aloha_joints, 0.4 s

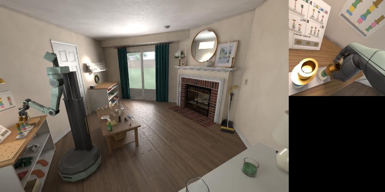R joints 82 14 107 -8 -85 10, 147 -570 171, -2 -1 -100, -8 -100 1, 19, tips 13 29 149, 27 81 150, 8 53 84, -14 50 75. Torso joints 685. Base. Camera 1353 1292 853, -94 -16 -29, -15 99 -4
[1.433, 0.249, 1.870, -0.145, -1.480, 0.180, 0.17, 0.013, 0.029, 0.149, 0.027, 0.081, 0.150, 0.008, 0.053, 0.084, -0.014, 0.050, 0.075, 0.685, 0.000, 0.000, 0.000]

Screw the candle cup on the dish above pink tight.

[1.434, 0.249, 1.869, -0.145, -1.480, 0.180, 0.00, 0.006, 0.046, 0.148, 0.035, 0.064, 0.148, 0.008, 0.053, 0.084, -0.014, 0.050, 0.074, 0.685, 0.000, 0.000, 0.000]
